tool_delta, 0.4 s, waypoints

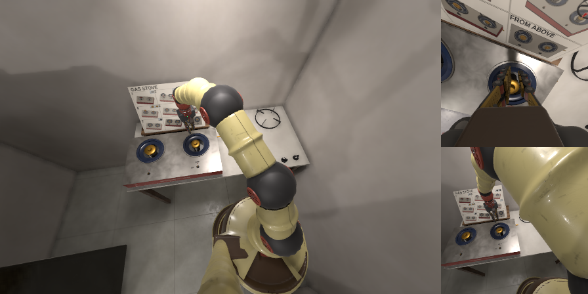R -190 785 565, 0 100 0, 85 0 52, 17. Base. Camera 956, 0 88 48, 100 0 0

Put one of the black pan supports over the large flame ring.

R477650506499499481500 B500500500
